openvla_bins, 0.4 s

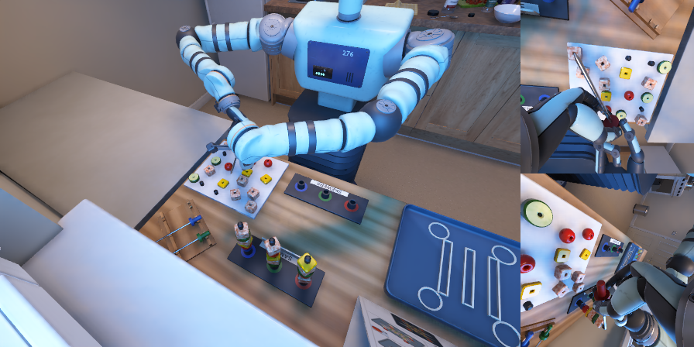R -64 -76 708, -21 97 -9, 97 22 6, 14, tips 13 22 104, 13 58 105, 5 38 52. L -64 -67 705, -32 -47 82, -29 -78 -56, 11, tips 13 -22 104, 13 -55 105, 6 -37 56. Base. Camera 634, -8 -63 -77

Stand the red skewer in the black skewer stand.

129 125 129 128 128 128 80 128 120 128 128 136 128 128 127 131 128 129 128 128 128 128 0 128 128 128 128 128 128 128 127 126 128 128 128
